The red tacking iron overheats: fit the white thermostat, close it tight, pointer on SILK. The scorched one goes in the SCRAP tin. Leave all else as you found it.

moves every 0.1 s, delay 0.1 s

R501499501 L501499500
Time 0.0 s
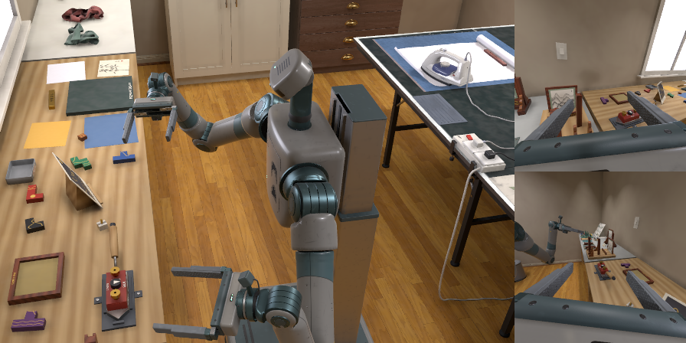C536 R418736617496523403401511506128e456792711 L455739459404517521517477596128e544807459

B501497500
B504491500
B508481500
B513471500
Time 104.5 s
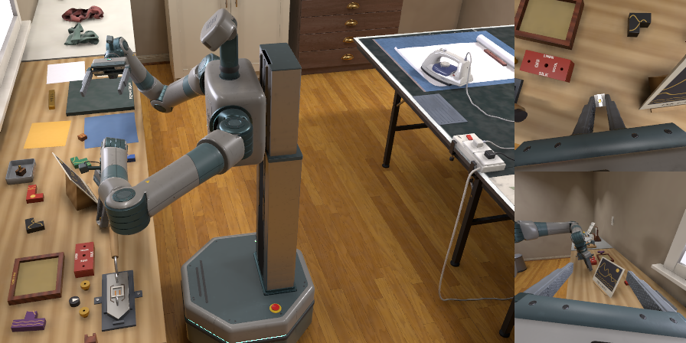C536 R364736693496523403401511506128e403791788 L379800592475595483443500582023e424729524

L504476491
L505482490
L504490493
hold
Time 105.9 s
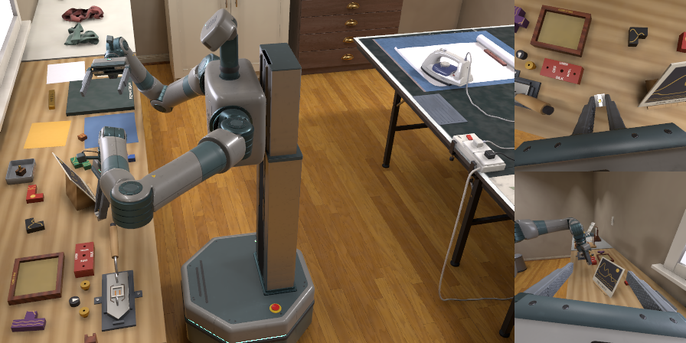C536 R364736693496523403401511506128e402791788 L380788588476595483443500582023e428722521

L507460482500491500500e515478492
L513461466500485500500e528480484
L519469450500479500500e540487477
L524478439500475499500e548494474
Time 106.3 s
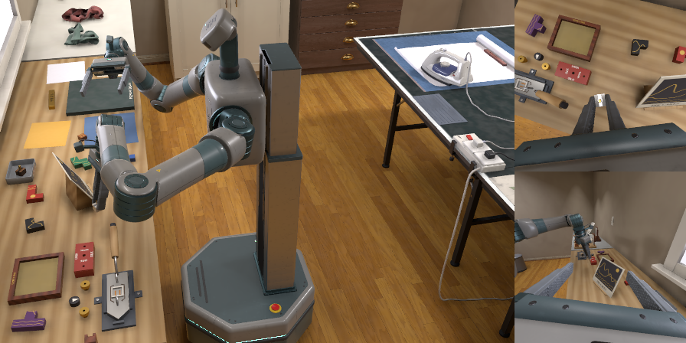C536 R364736693496522403401511506128e403791788 L382776583477595481436500577023e433715519

L525487434500472499500
L526494432500470500500
L526500431499469500500
L526506431499468500500
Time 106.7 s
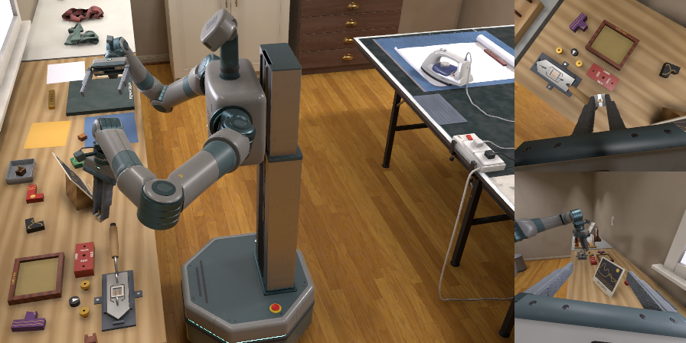C536 R364736693496523403401511506128e402792788 L390770562484596476415499553023e450714510

L526511432499468500500
L526516433499468500500e546515487
L525523436499469500500e542515490
L523530440499471500500e539514492
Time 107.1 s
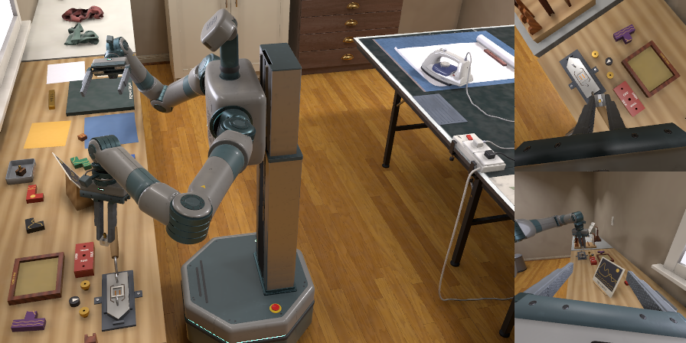C536 R364736693496523403401511506128e402791788 L399774539494596472402500518023e468720504

L520538449499474500500
L516542459499478500500
L511538473499484500500
L506530486499490500500
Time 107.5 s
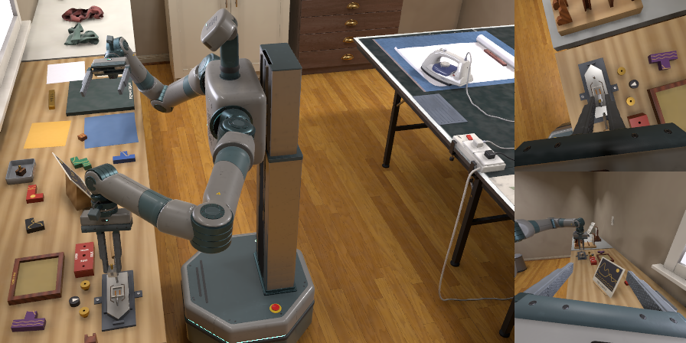C536 R364736693496523403401511506128e403791788 L407786521504596471401500487023e480725502

L503517495500494500500
hold
hold
hold
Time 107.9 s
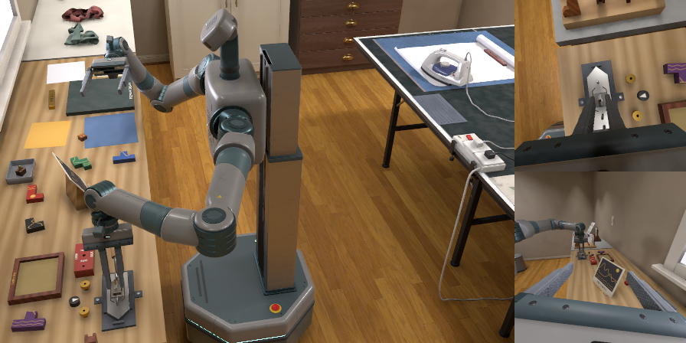C536 R364736693496523403401511506128e402791788 L408794517507596472403500477023e481727502

hold
hold
L501499501
L501499502
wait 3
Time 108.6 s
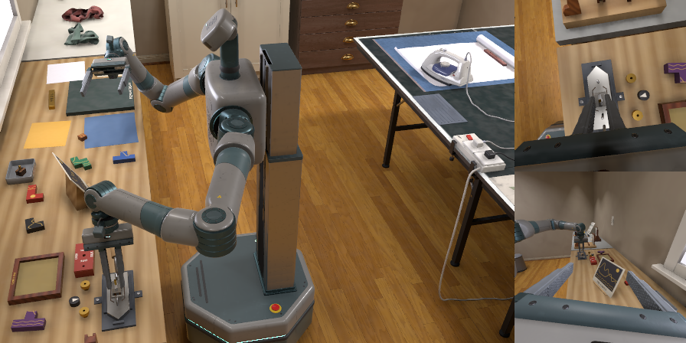C536 R364736693496523403401511506128e403791788 L408794518507596472403500477023e481727502

hold
L501500501500501501500
L501501501
L501502501
L501504501
L501504501
